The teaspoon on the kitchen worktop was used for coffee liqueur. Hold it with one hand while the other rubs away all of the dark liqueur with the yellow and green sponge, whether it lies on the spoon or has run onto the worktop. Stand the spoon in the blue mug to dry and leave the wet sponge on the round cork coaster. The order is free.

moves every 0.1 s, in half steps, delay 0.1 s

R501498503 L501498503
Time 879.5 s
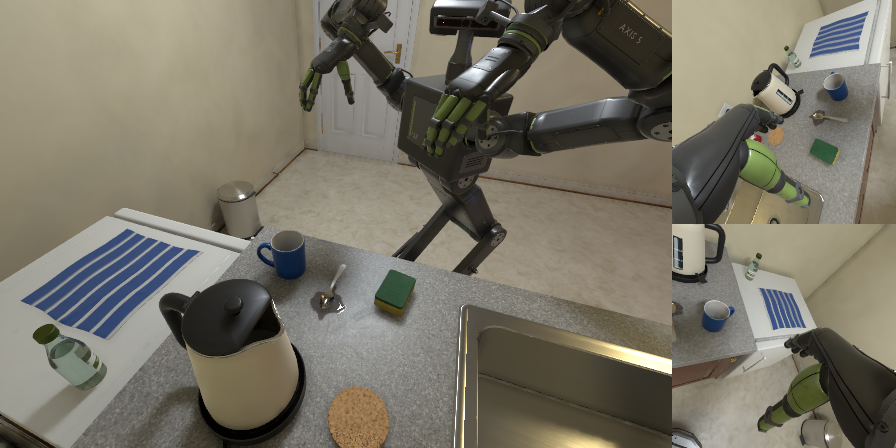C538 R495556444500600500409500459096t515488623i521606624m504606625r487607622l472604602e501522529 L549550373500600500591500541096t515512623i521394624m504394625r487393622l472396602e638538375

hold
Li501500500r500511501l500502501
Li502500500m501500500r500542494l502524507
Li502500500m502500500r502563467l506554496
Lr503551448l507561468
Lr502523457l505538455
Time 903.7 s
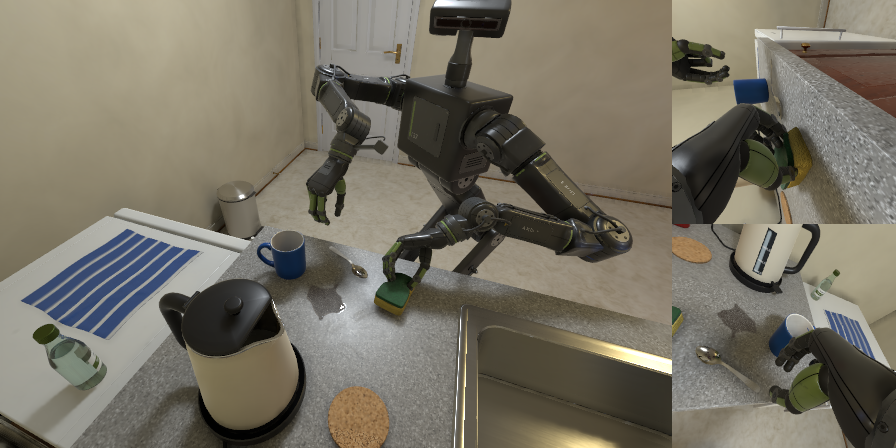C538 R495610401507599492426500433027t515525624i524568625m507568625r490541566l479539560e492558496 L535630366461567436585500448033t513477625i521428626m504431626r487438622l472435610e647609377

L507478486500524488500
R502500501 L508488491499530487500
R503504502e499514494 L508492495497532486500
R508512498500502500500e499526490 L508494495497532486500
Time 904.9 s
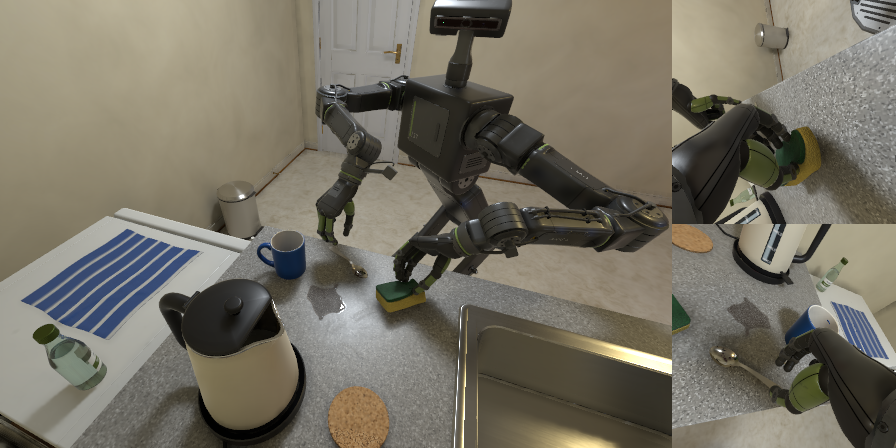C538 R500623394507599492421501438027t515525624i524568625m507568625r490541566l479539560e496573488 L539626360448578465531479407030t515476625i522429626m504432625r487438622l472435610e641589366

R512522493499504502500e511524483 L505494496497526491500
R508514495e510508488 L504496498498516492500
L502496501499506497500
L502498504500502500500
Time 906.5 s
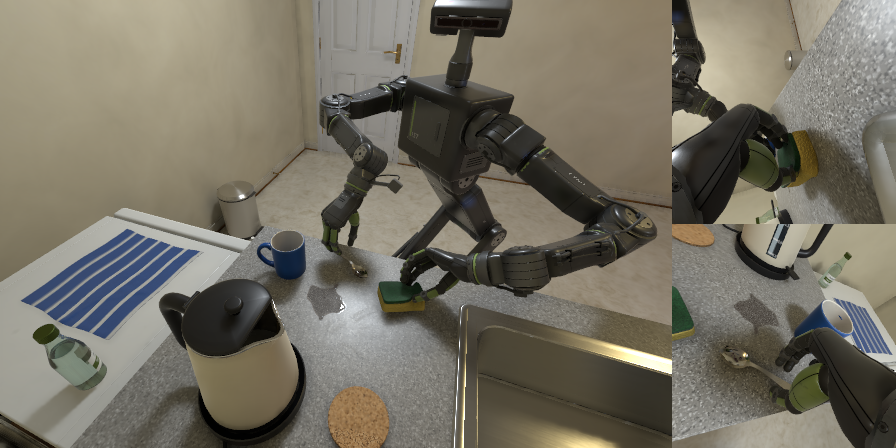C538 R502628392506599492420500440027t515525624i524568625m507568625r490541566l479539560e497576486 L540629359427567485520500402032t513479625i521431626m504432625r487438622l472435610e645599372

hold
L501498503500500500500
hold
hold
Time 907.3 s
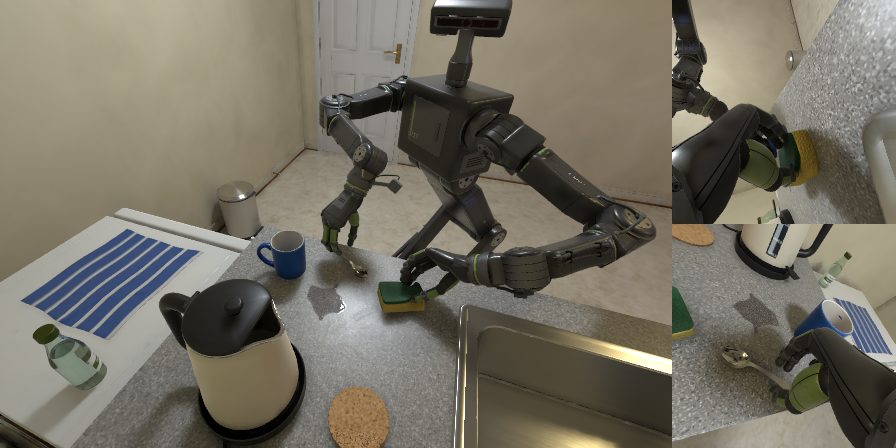C538 R502628392506599492420500440027t515525624i524568625m507568625r490541566l479539560e497576486 L540629359427566485520500402032t513479625i521431626m504432625r487438622l472435610e645599372

Lt502522500i500475500m500473501r500472501l498473498
Lt503521499i500476499m500479500r500470499l501475496
Lt503518498i500484498m500486499l501483495
Lt501508499i500494499r500490498l502492497
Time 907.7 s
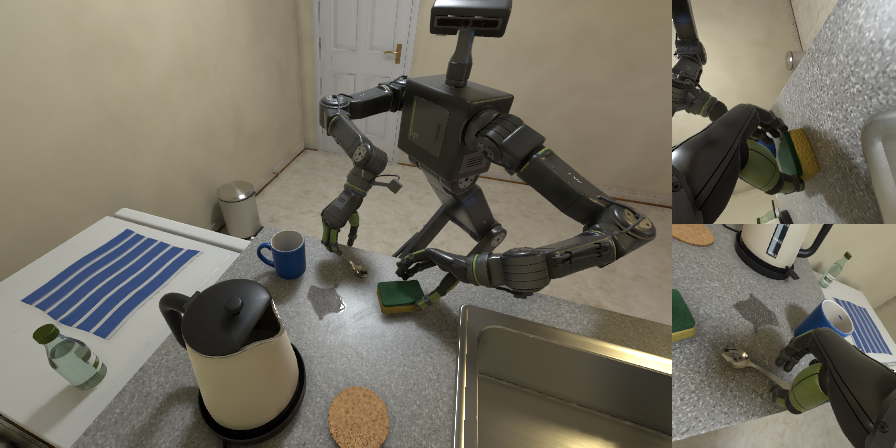C538 R502628392506599492420500440027t515525624i524568625m507568625r490541566l479539560e497576486 L540630359427567486519500402076t514498625i521408626m504408626r487412623l471410609e645599372

Lt500501499
Lt499498500l500498499
hold
hold
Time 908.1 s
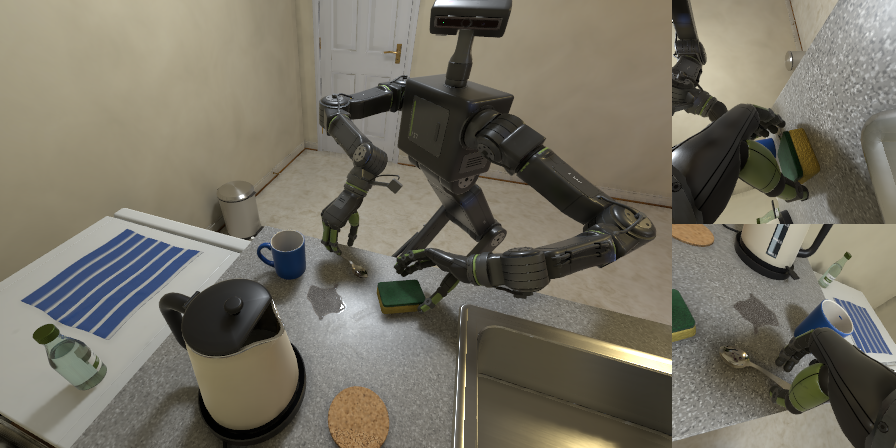C538 R502628392506599492420500440027t515525624i524568625m507568625r490541566l479539560e497576486 L540630359427567486519500402088t515505624i521402625m504403625r487402621l472402606e645599372

L502502504
L502508504
L502510504
L501506503
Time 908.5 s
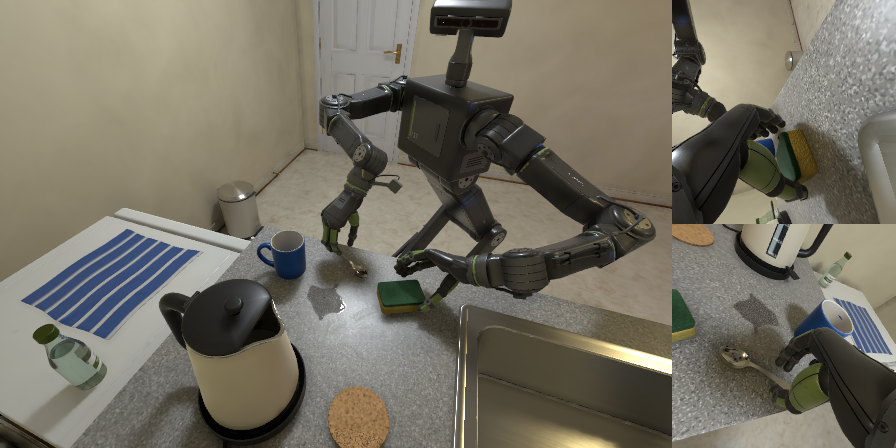C538 R502628392506599492420500440027t515525624i524568625m507568625r490541566l479539560e497576486 L540631359427567486519500402087t515504624i521402625m504403625r487402621l473403606e645600372

L501502503
hold
hold
hold
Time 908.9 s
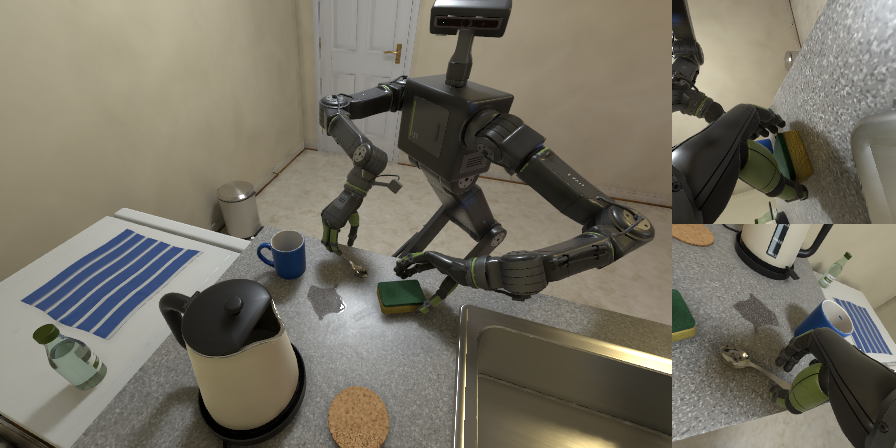C538 R502628392506599492420500440027t515525624i524568625m507568625r490541566l479539560e497576486 L540632359427567485519500402087t515504624i521402625m504403625r487402621l473403606e645600372

hold
hold
L502496504
hold
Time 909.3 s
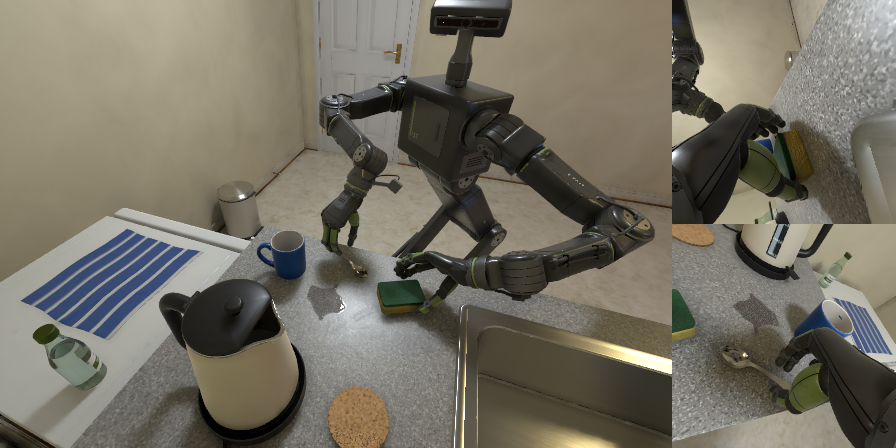C538 R502628392506599492420500440027t515525624i524568625m507568625r490541566l479539560e497576486 L540632359427567485519500402087t515504624i521402625m504403625r487402621l473403606e645600372

hold
L503498499500510500500t500497500i500502500m500502500r500503500l500503501
L504498498500518500500t500487500i500512500m500512500r500513500l500512503
L501498498500512500500l500513502
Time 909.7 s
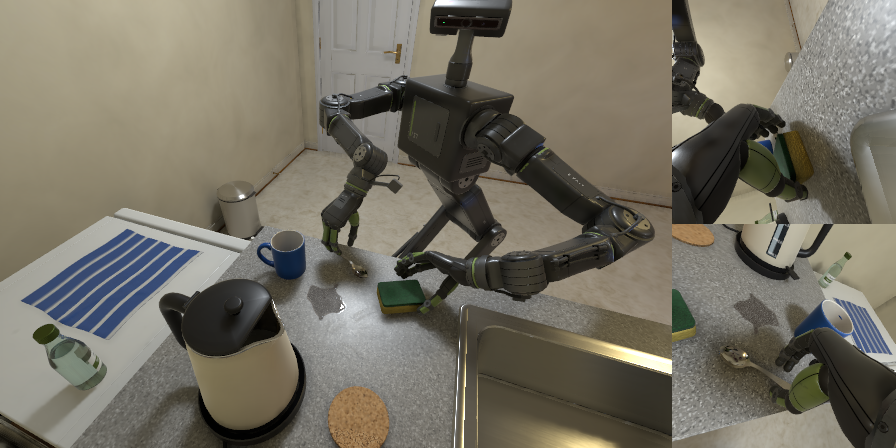C538 R502628392506599492420500440027t515525624i524568625m507568625r490541566l479539560e497576486 L541632359427567488517500401086t515504624i521402625m504403625r487402621l473405607e644600372

Lt500488500i500511500m500512500r500512500l499511500
R502498504 Lt500488500i500511500m500512500r500512500
L502496504t500489500i500512500m500512500r500512500
Lt500489500i500511500m500507500r500505500l500504500
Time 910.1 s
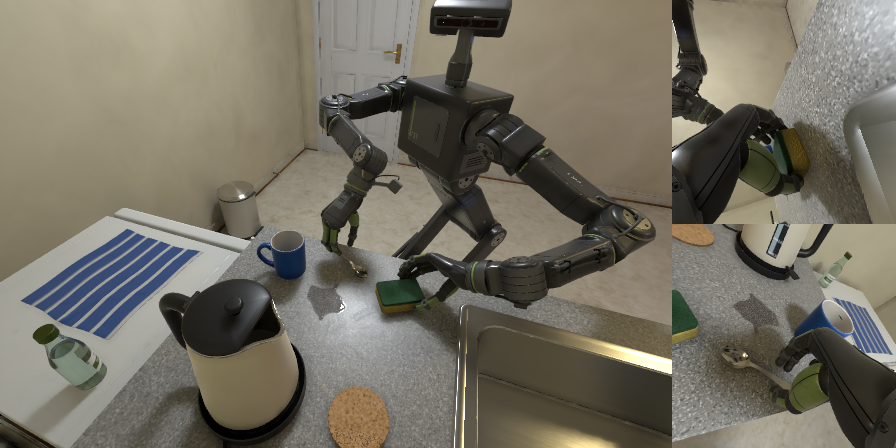C538 R502628392506599492420500440027t515525624i524568625m507568625r490541566l479539560e497576486 L540632359426567492511500401059t515490624i521416626m504417626r487419621l472421609e643599370

Lt500502500i500505500m500506500r500504500
Li499506500m500505500
R502498501500502500500 Lt501490499i499506499m501504499r500505500l500504500
R503506499500508500500 Lt502469495i499514497m501507497r500503500l500503500
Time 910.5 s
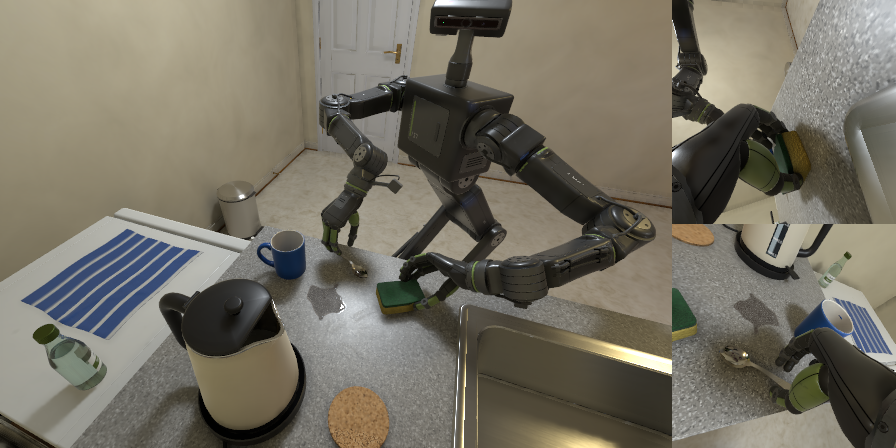C538 R502628392506599492420500441027t515525624i524568625m507568625r490541566l479539560e497576485 L541632359426567492511500401052t515492625i521424626m503425626r487427621l472425609e643599370

R503514499500512500500 Lt504455488i500521494m501511496
R502516501500510500500 Lt504457485i500523493m500514496r500504500l500503500
R502514501 Lt503471489i500519495m500513497r500506500l500506500
R502508504 Lt502484495i499514497m500509499r500507500l500507500
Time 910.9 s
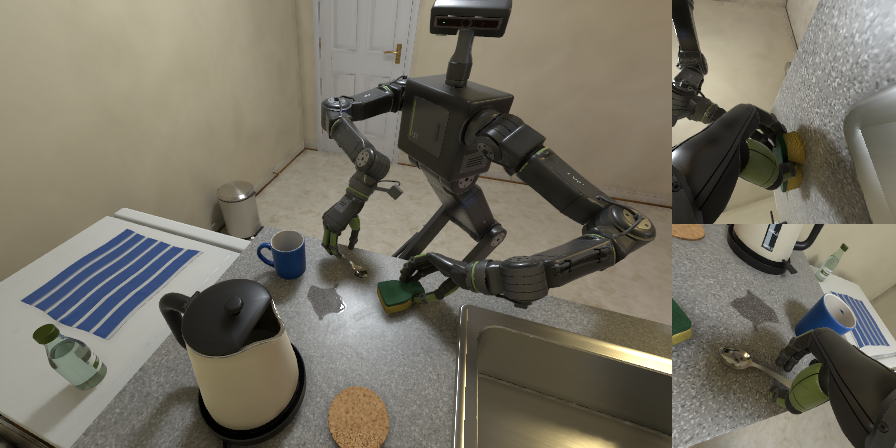C538 R502631392506599492416500446027t515525624i524568625m507568625r490541566l479539560e499577484 L541632359426567492512500401021t516467621i521432624m504430624r487430621l472428609e643599370

R502504504 Lt501493499i499510499r500506500l500506500
Lt500496500i499508499m500506500r500505500l500505500
R502500501 Lt500497500i500508499m500507499r500504500l500504500
R502500501 Lt500496499i500507499m500506499r500503500l501503500
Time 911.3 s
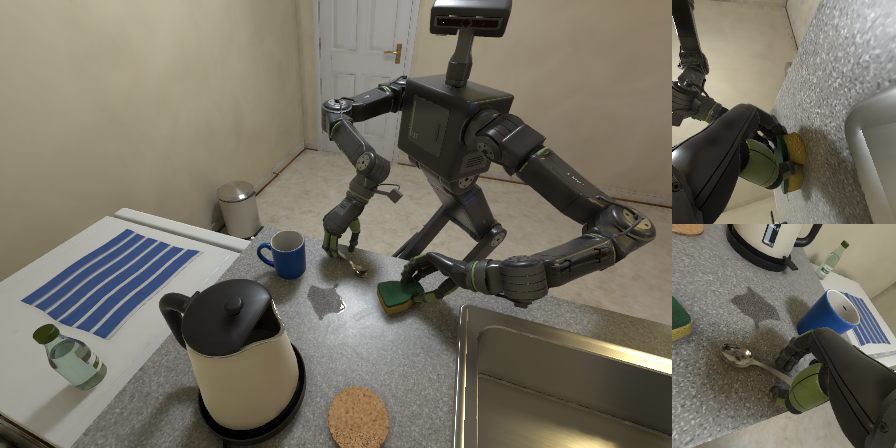C538 R503632392506599491416500446027t515525624i524568625m507568625r490541566l479539560e499578484 L541632359426567492511500401023t515471623i521433625m504433625r487438622l472436609e643599370

R501502503 Lt500496499i500506499r500502500
R501502503 Lt501495499i500505499m500505499l500501500
Lt501495499m500504499l500501500
Lt501495499i500504499
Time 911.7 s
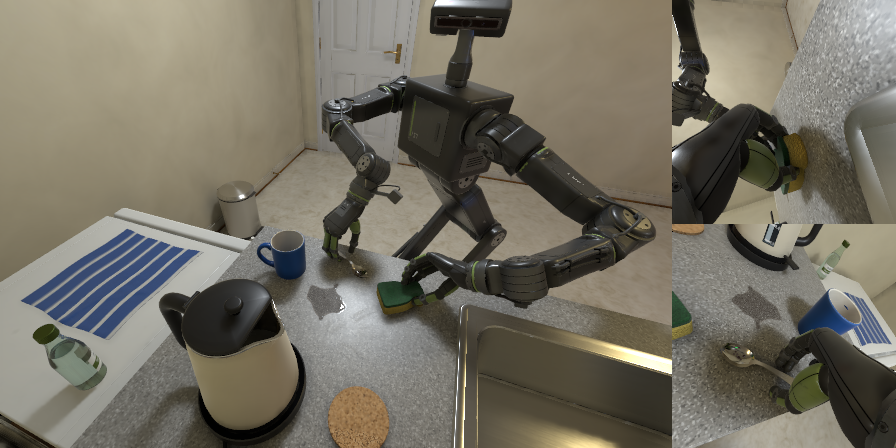C538 R503633392506599491416500446027t515525624i524568625m507568625r490541566l479539560e499579483 L541632359426567492511500401030t515478625i521433626m504433626r487441621l472439609e643599370

R501498503
hold
Lt500493499
R501498503 Li500504499
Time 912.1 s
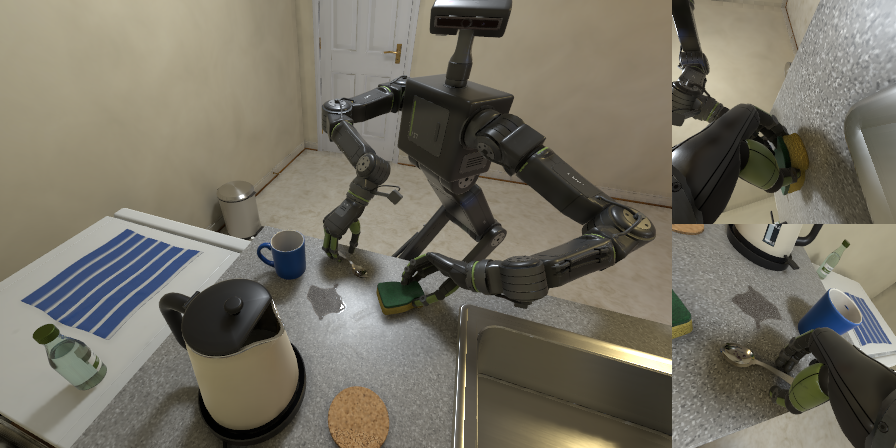C538 R503633392506599491416500446027t515525624i524568625m507568625r490541566l479539560e499579483 L541632359426567492511500401033t515481625i521432626m504433626r487441621l473440609e643599370

R501500503
Lt501493499
R501500503
R501500503
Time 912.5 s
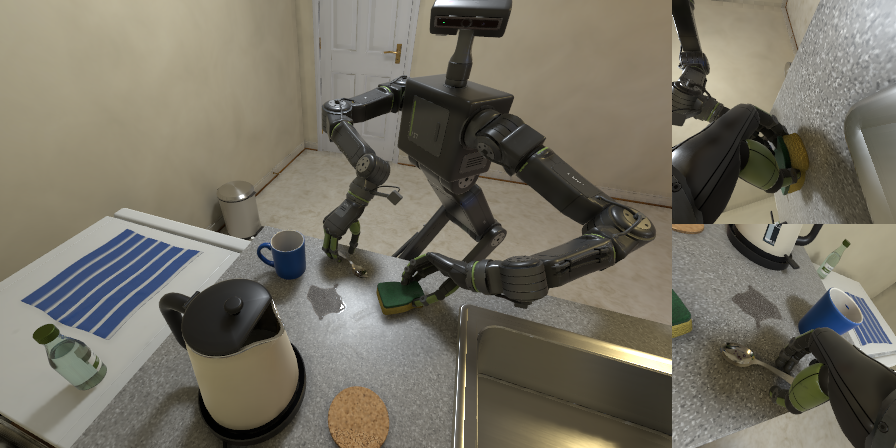C538 R503634392506599491416500446027t515525624i524568625m507568625r490541566l479539560e499579483 L541632359426567492511500401034t514481625i521432626m504433626r487441621l473440609e643599370

R502502501
hold
Rm500501500
hold
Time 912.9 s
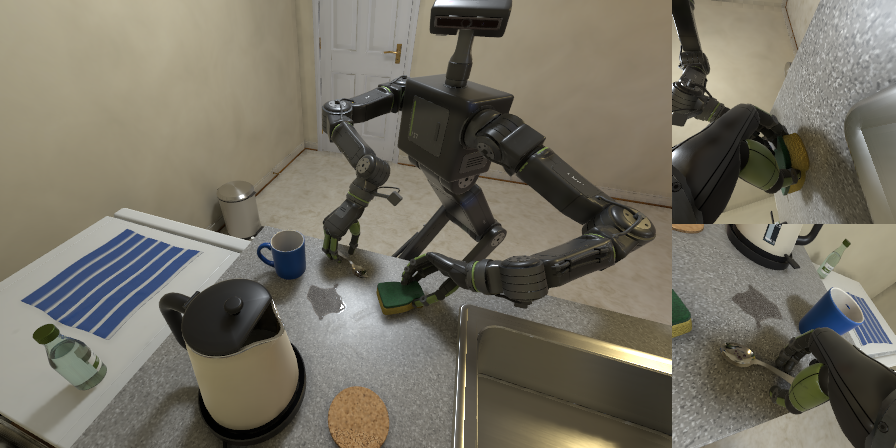C538 R503634391505599491416500446027t515525624i524568625m506567625r490541566l479539560e499579483 L541632359426567492511500401034t515482625i521432626m504433626r487441621l473440609e643599370

hold
Rt500504500i500496500m500496500
hold
Rt500504500m500496500
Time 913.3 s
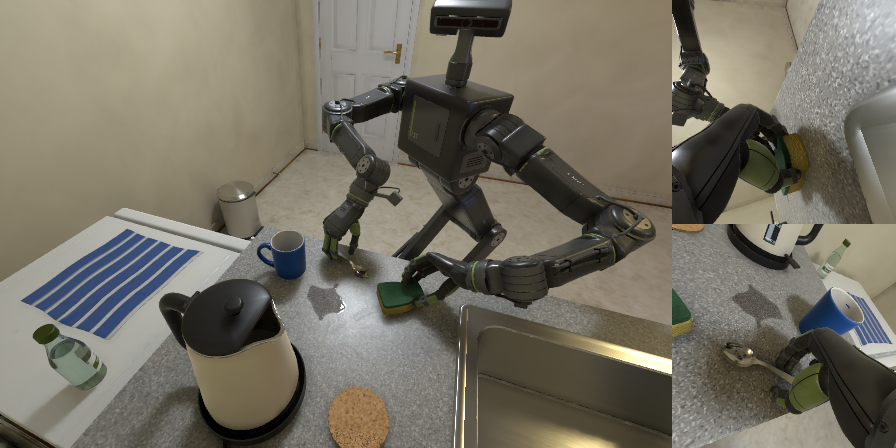C538 R503634391505599491416500446024t515527624i524566625m506566625r490541566l479539560e499579483 L541632359426567492511500401034t515482625i521432626m504433626r487441621l473440609e643599370

Rt500503500i500496500m500496500
Rt500503500i500496500m500496500
Rt500503500i500496500m500496500
Rt500503500i500496500m500496500
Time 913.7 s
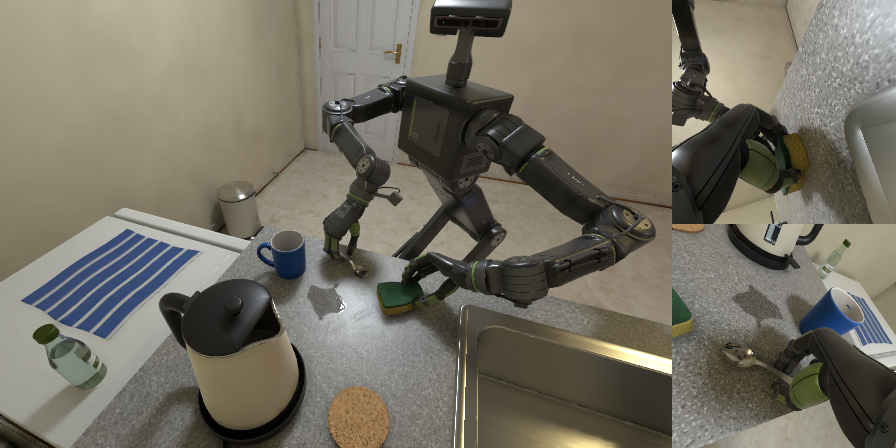C538 R503634391505599491416500446016t515531624i524562625m506562625r490541566l479539560e499579483 L541632359426567492511500401034t515482625i521432626m504433626r487441621l473440609e643599370

Rt500503500i500496500m500496500
Rt500503500i500496500m500496500
Rt500498500i500496500m500496500
Ri500496500m500501500
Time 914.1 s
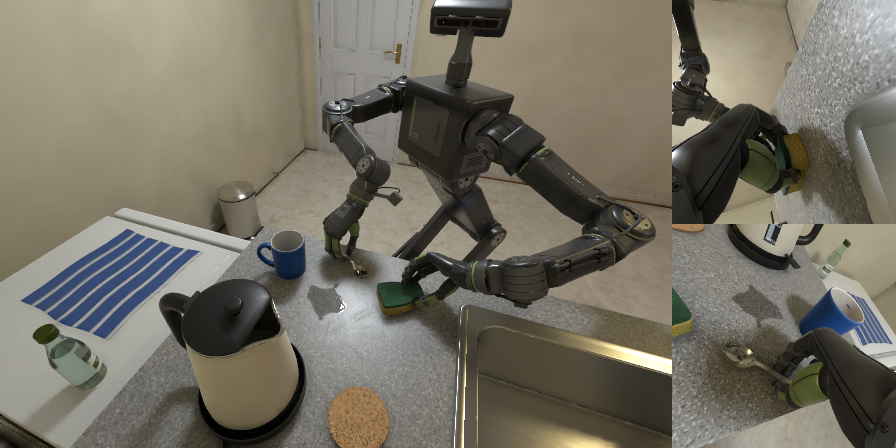C538 R503634391506599491416500446008t515534624i524557625m506557625r490541566l479539560e499579483 L541632359426567492511500401034t515482625i521432626m504433626r487441621l473440609e643599370

R501500503i500495500
Rt500503500i499500500m500499500
R501500503t500508499i499499499m500497500r500500498l500500498
Rt500509498i499498498m500496499r500500497l500500497
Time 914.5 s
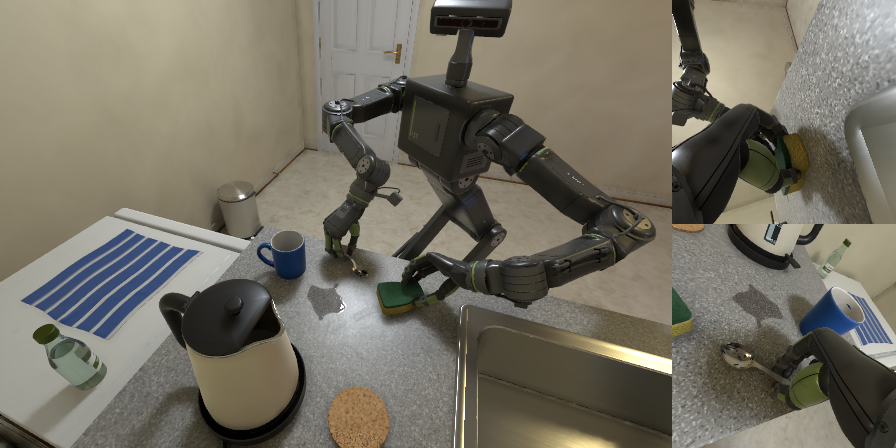C538 R503634391506599491416500446008t515532624i524553626m506556624r490541566l479539560e499579483 L541632359426567492511500401034t515482625i521432626m504433626r487441621l473440609e643599370

Ri499496498
Rt501506498r500500497l501500497
Ri500499500r500500497
R502500504l501501498
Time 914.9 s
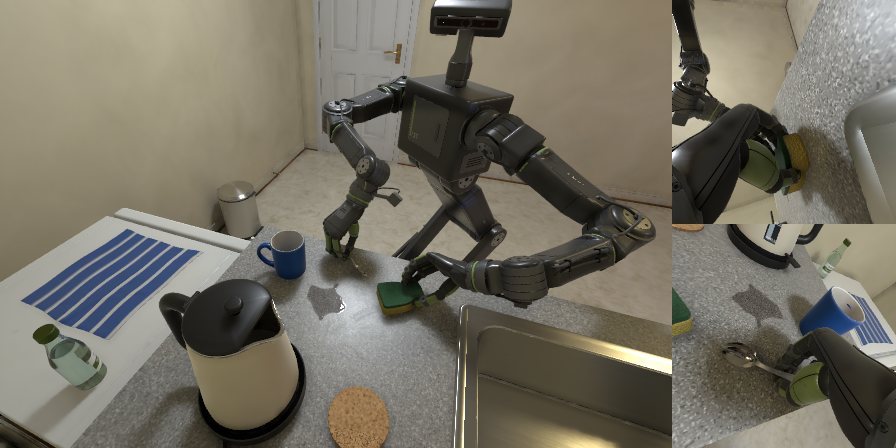C538 R503635391506599491416500446000t515540623i523551624m506552623r490541563l479539557e499579483 L541632359426567492511500401034t515482625i521432626m504433626r487441621l473440609e643599370

Rr500500497l500500498
R501500503l500500498
Rr500500497l500500498
R501502503m500500501
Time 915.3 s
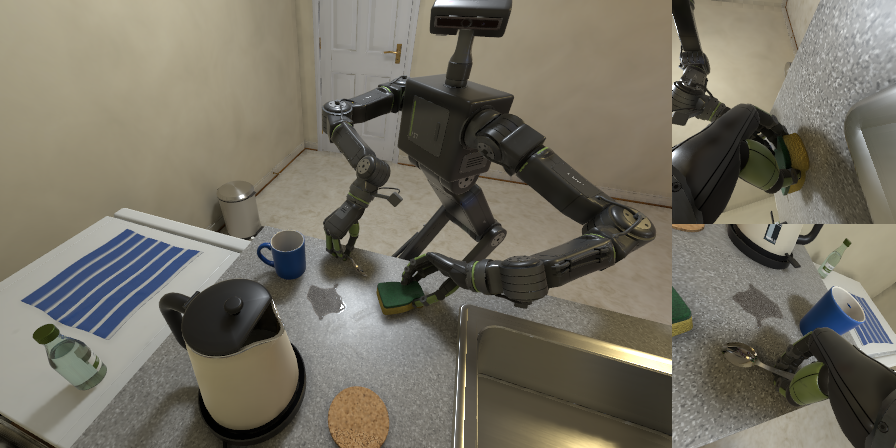C538 R503635391505599491416500446000t516540622i523551624m506552623r490540560l479539554e499580483 L541632359426567492511500401034t515482625i521432626m504433626r487441621l473440609e643599370

Rr499501498l500501499
hold
Rt500502500m500500501l500501499
Ri500499500r500501499l500501499
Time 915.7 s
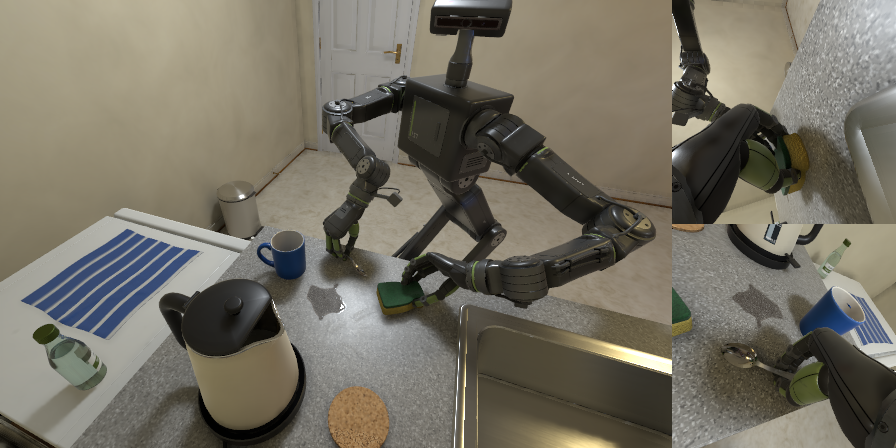C538 R503635391505599491416500446000t516540622i523551624m506551623r490541558l479540552e499580483 L541632359426567492511500401034t515482625i521432626m504433626r487441621l473440609e643599370

R502500504t500501500i500501500m500502501r500501500l500501500
R502498504t500495501i500506501m500507502r500500502l501499502e502510501
Rt499489501i501513501m500513502r500499506l501498506e502514501
Rt499487501i500514501m500514502l500499504
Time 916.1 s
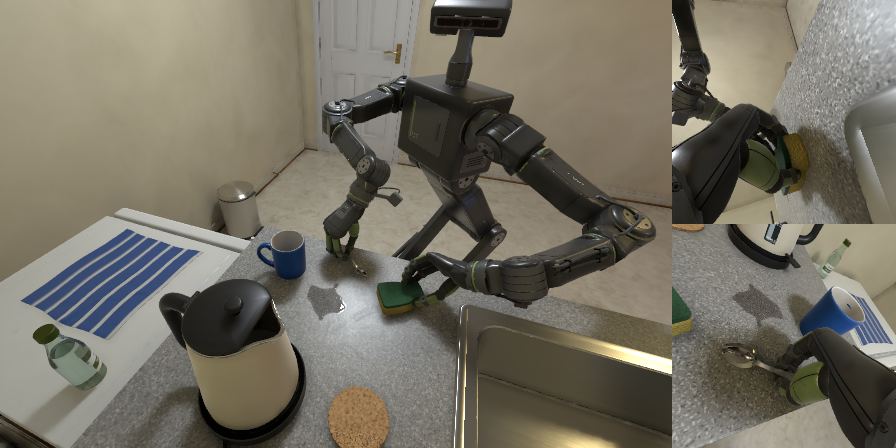C538 R503635391505599491416500446000t516540623i523553625m506553623r490542558l478541552e499580483 L541632359426567492511500401034t515482625i521432626m504433626r487441621l473440609e643598370

Rm500513502l500499502
Rt500494501i500507500m500511502r500500502l500500502
Rm500509502r500500502
Rt500499500i500501500m500508502r500500502
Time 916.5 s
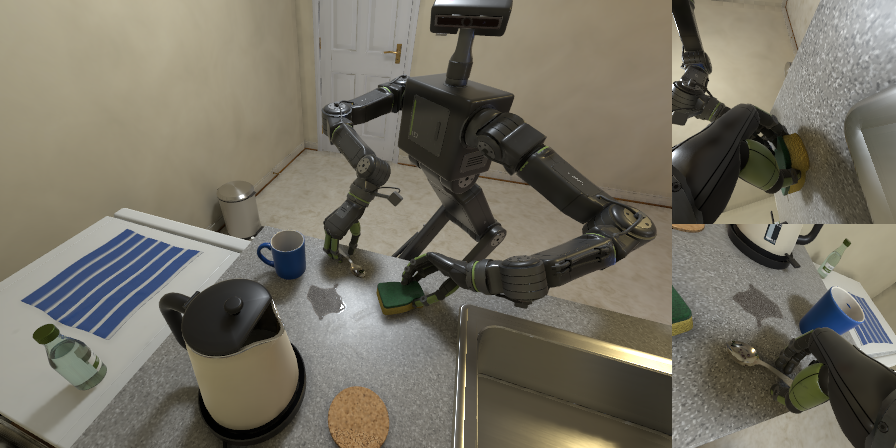C538 R503634392506599491416500446023t515527624i523567625m506564624r490541563l478539557e499581483 L541632359426567492511500401035t515482625i521432626m504433626r487441621l473440609e643598370

Ri500499500r500500502l500500502
Rt501500500
Rm501505502
Ri500499500
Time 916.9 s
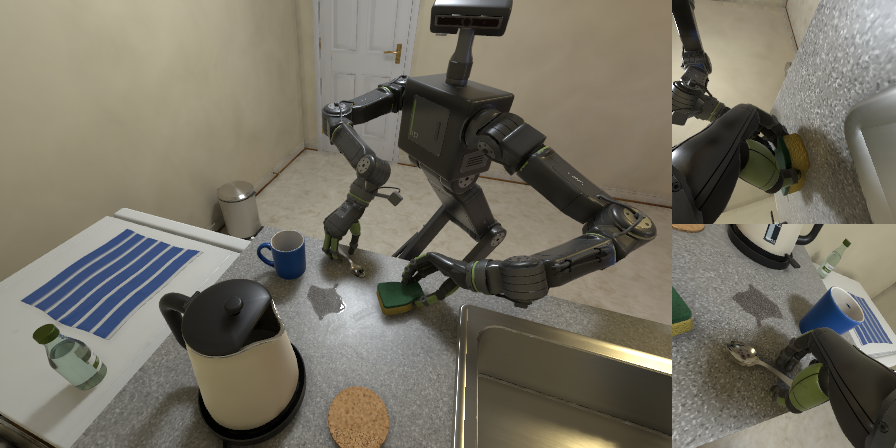C538 R503634392505599491416500446026t515526624i524567625m506568624r490541566l478539559e499581483 L541632359426567492511500401035t515482625i521432626m504433626r487441621l473440609e643598370

Rm501505503
R499498504500502500500t500504499i500499500m500502501
R499494509498508499500t500508498i500497499m500498500r500500497l501500498
R497496512498510499500t499500500i500500501m500499500r500499500l501500500
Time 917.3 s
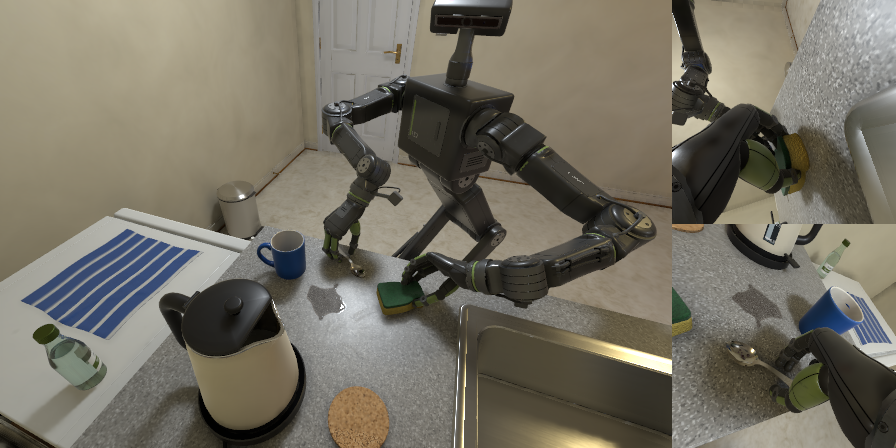C538 R503634392505599491415500447025t515527624i524567625m507568625r490541566l478539560e499581483 L541632359426567492511500401035t515482625i521432626m504433626r487441621l473440609e643598370

R497498512i500501500
R498500511t500495501r500500502
R498500506
R501502503
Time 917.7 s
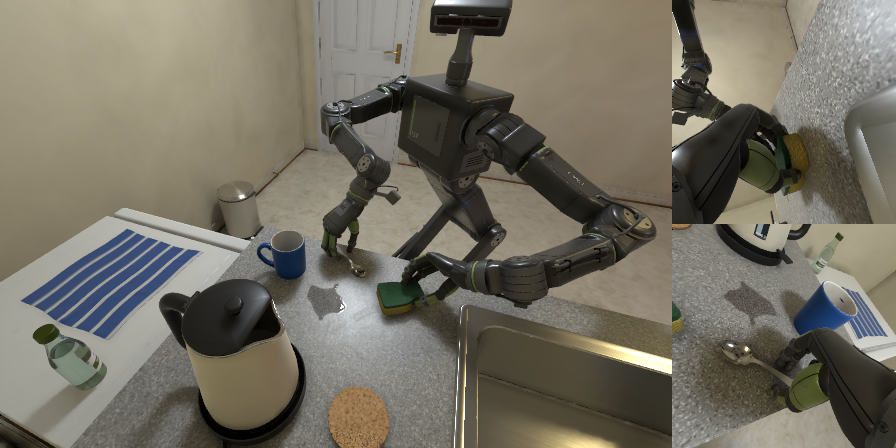C538 R502634394505599490413500450024t515527624i524567625m507567625r490540566l479539559e498581485 L541632359426567492511500401035t515482625i521432626m504433626r487441621l473440609e643598370

hold
hold
Rt500505500i500496500m500497501
hold
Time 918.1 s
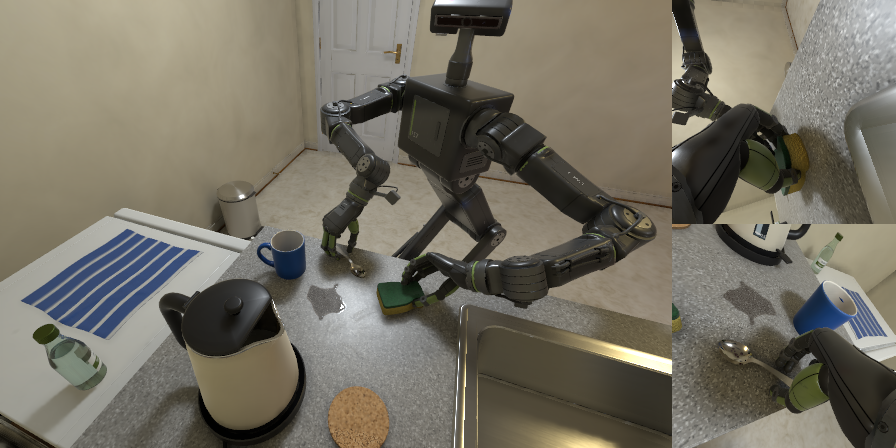C538 R502634394505599490413500450025t515527624i524567625m507566624r490540566l479539560e498581485 L541632359426567492511500401035t515482625i521432626m504433626r487441621l473440609e643598370

R502500504m500496500
R502502504501500498500t500504500i500496500m500495500
Ri500496500m500495500
R502500504t500503500i500496500
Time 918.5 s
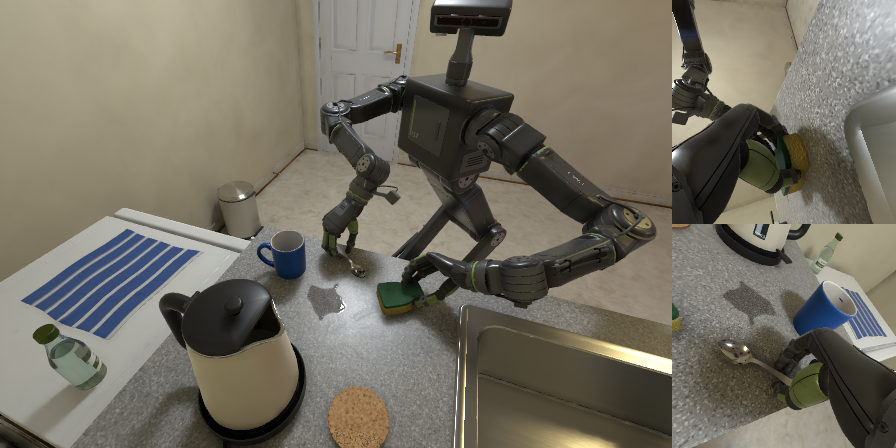C538 R502634394505599491413500450014t515533624i524561625m507562625r490540566l479539560e498581485 L541632359426567492511500401035t515482625i521432626m504433626r487441621l473440609e643598370

Rt500504500i500496500m500496500
Ri500496500m500496500
Rt500504500i500496500m500496500
Rt500501500i499500500m499500501
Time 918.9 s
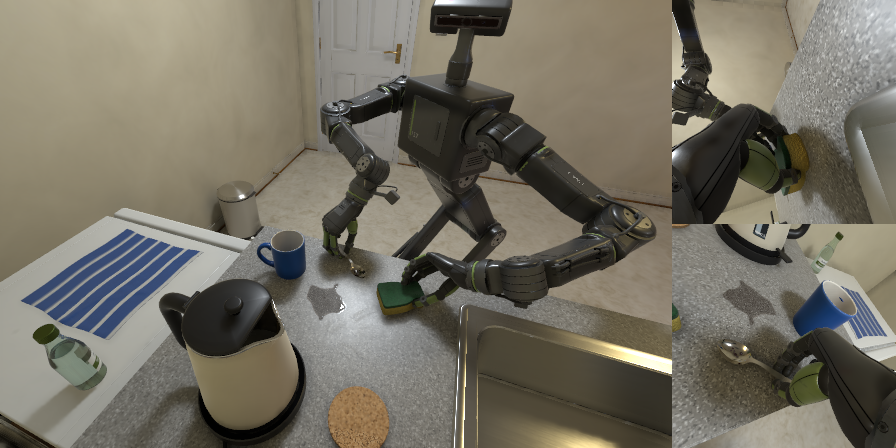C538 R502634394505599491413500450007t515535625i524557625m507558625r490540566l479539560e498581485 L541632359426567492511500401035t515482625i521432626m504433626r487441621l473440609e643598370

R503500502t500505498i499499499m499499499r500500499l500500499
Rt500509497i499497499m499498499r500500497l500500497
hold
Ri500496499m500496499r500500497
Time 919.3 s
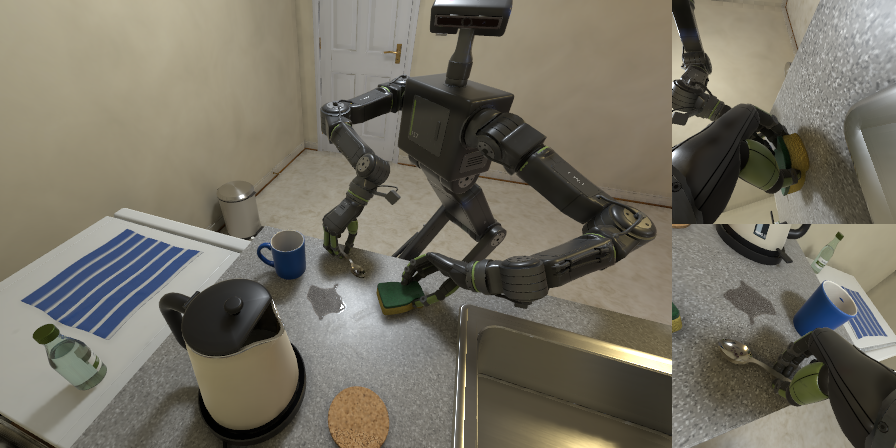C538 R502634394505599491413500450006t515536624i523557625m506558625r490540565l479539558e498581485 L541632359426567492511500401035t515482625i521432626m504433626r487441621l473440609e643598370

Rt501506498r500500497l501501498
Rl501501498
Rr500500497l501501498
Rt500507498m500497499r500500497l500500498
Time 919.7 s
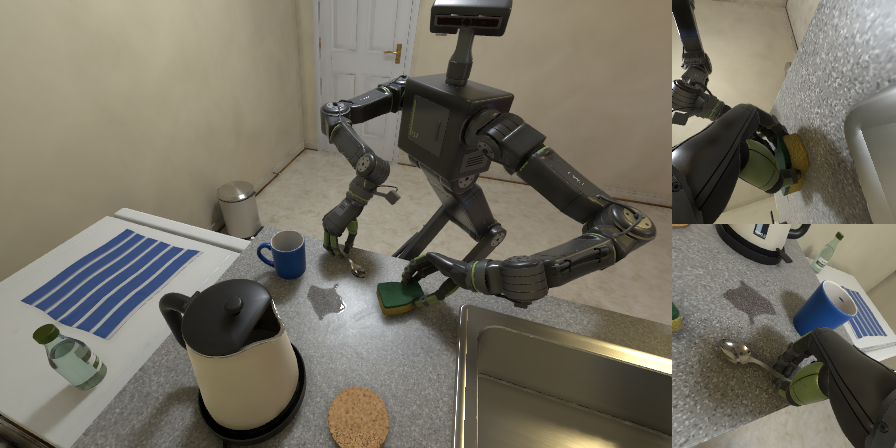C538 R502634394505599491413500450006t515536624i524557625m506558625r490540561l479540555e498581485 L541632359426567492511500401035t515482625i521432626m504433626r487441621l473440609e643598370

hold
Rr500501498l500500498
hold
hold
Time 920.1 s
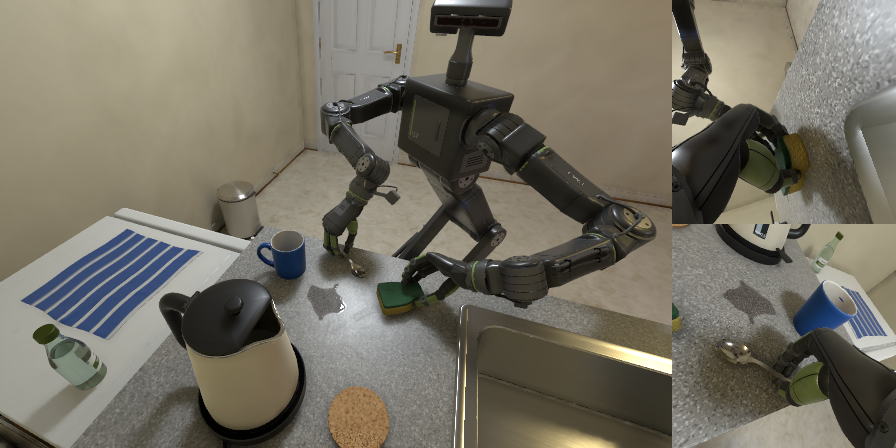C538 R502634394505599491413500450006t515536624i524557625m506558625r490540559l479540553e498581485 L541632359426567492511500401035t515482625i521432626m504433626r487441621l473440609e643598370

R501486503r499501499l500501499
R502470501498498499500
R503456499495494497500
R505456496492488495500r500501499
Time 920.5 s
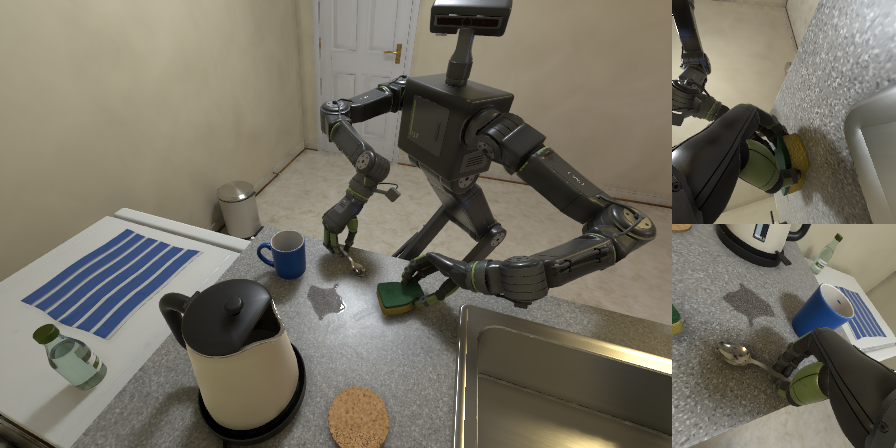C538 R502631394506599491413500450006t515537624i524557625m506558625r490542557l478541552e498579485 L541632359426567492511500401035t515482625i521432626m504433626r487441621l473440609e643598370

R510470492487482491500
R510488492484480487500 L499496504
R505496496489488491500 L494484517498500496500
R503498499495496497500 L486474532495500492500
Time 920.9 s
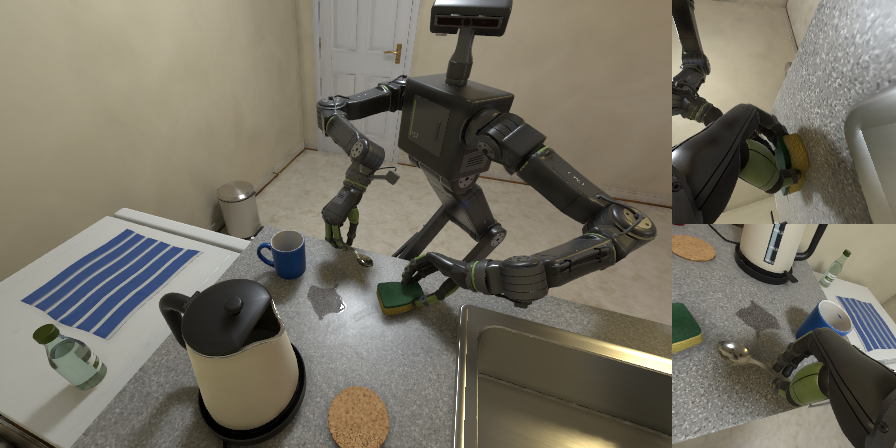C538 R504625392514598483420501440006t515537624i524557625m506558625r490542557l478541552e495579489 L541632359426567492511500401035t515482625i521432626m504433626r487441621l473440609e643598370

L483476544490498486500
L482482550483496482500
L479486553483494479500
R501498503498498499500 L478490555484494477500
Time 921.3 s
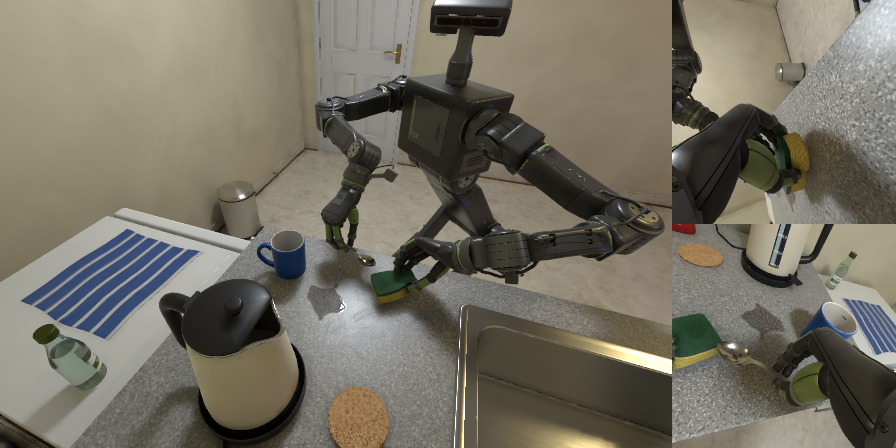C538 R504626391516597482421501438006t515537624i524557625m506558625r490542557l478541552e494579490 L537628368435574484513490401035t515482625i521432626m504433626r487441621l473440609e640589366

R505498496492490495500 L481492552483496479500
R508498491486482488500 L483492544485496483500
R508504491486482488500 L491494528492498490500
R507512493487484491500
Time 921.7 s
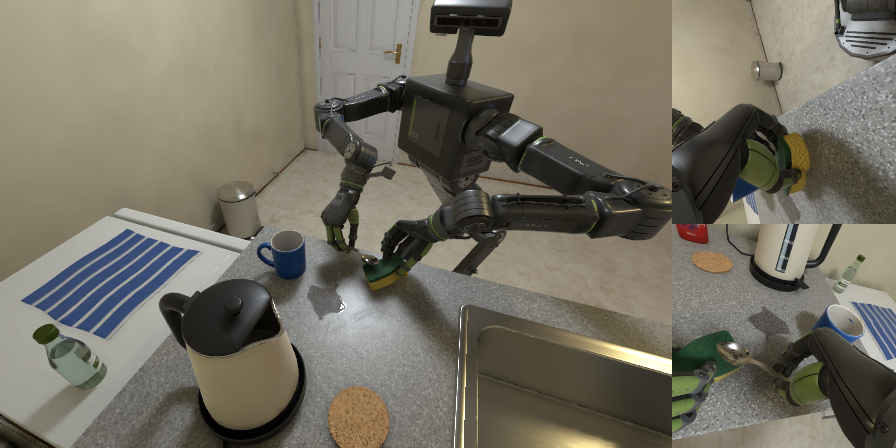C538 R505626389523595477427501432006t515537624i524557625m506558625r490542557l478541552e493583493 L533627378447580472514476404035t515482625i521432626m504433626r487441621l473440609e632575361

R508522495492490495500
R504526501
R502516504
hold
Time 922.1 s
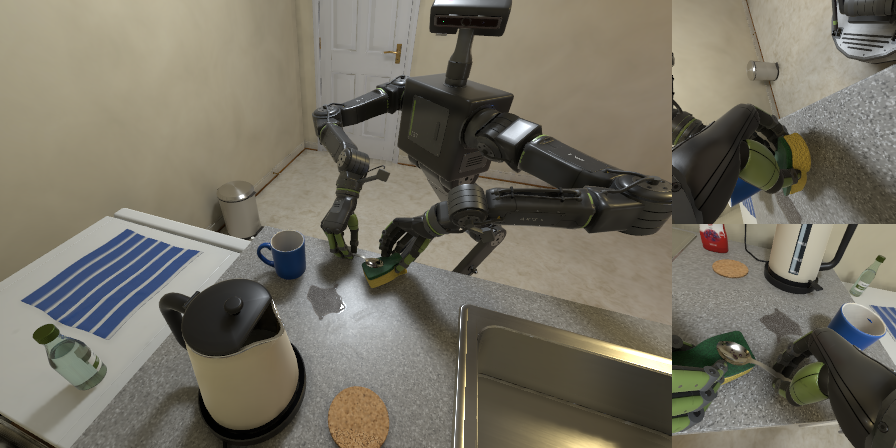C538 R507631388527593474431500427006t515537624i524557625m506558625r490542557l478541552e492587494 L533627378448581473514476404035t515482625i521432626m504433626r487441621l473440609e632575361

L499498504
hold
hold
hold
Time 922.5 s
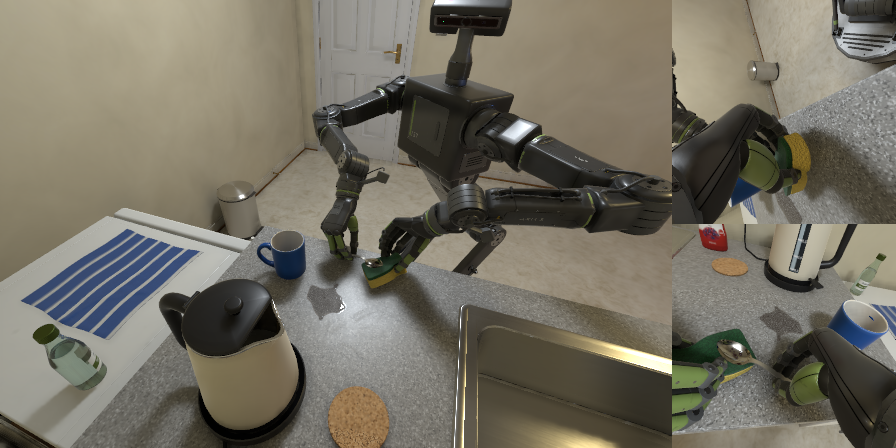C538 R506631388527593474431500427006t515537624i524557625m506558625r490542557l478541552e492587494 L533627378448581473514476404035t515482625i521432626m504434626r487441621l473440609e632575361

R502500501
R502502501
hold
R502502504
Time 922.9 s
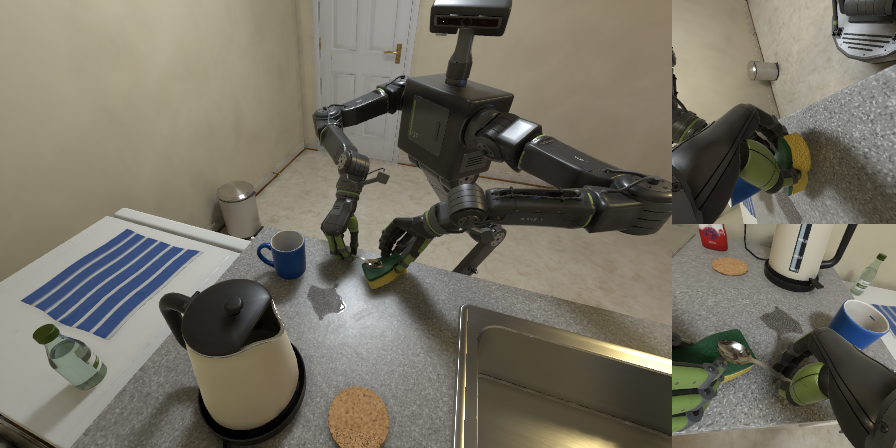C538 R507631388527593474431500427006t515537624i524557625m506558625r490542557l478541552e492587494 L533627378448581473514476404035t515482625i521432626m504434626r487441621l473440609e632575361

Rt501506498i499495498m500496498
hold
R502500501
hold
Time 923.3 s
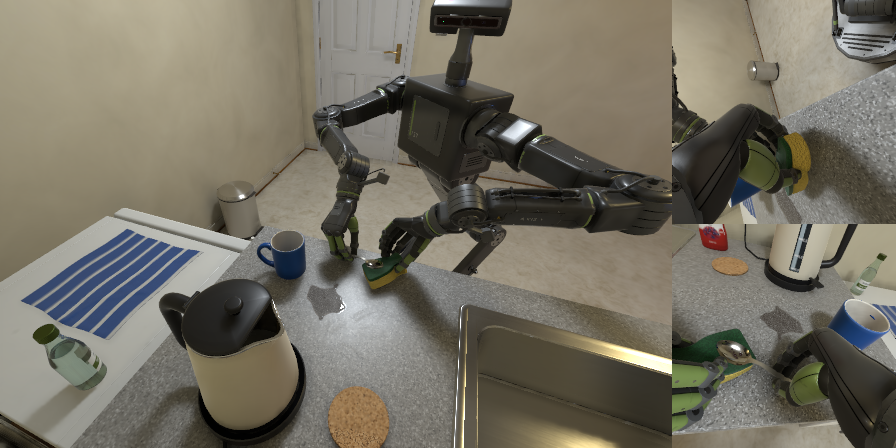C538 R507631388527593474431500427006t515536624i524556625m507558625r490542557l478541552e492587494 L533627378448581473514476404035t515482625i521432626m504434626r487441621l473440609e632575361

hold
hold
Ri499497499 L511496498
L519496493
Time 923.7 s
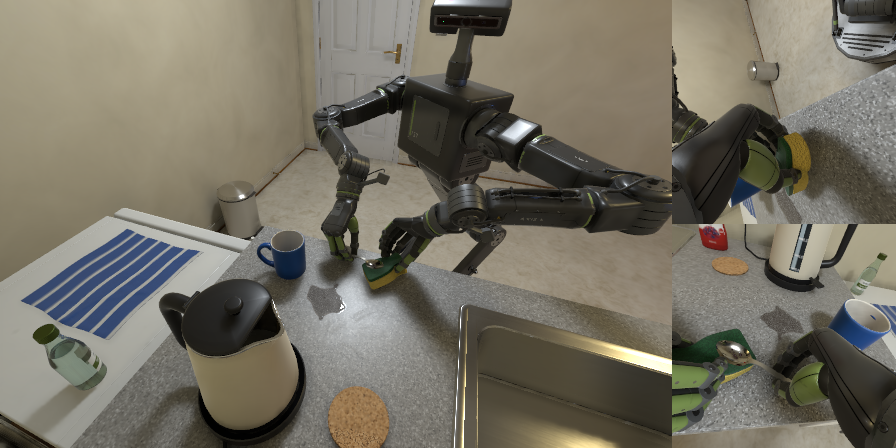C538 R507631388527593474431500427006t515536624i524556625m507557624r490542557l478541552e492587494 L533627378448581473514476404035t515482625i521432626m504434626r487441621l473440609e632575361

L515496495
R501500503 L508494503
R501502503 L495492511
L485492519
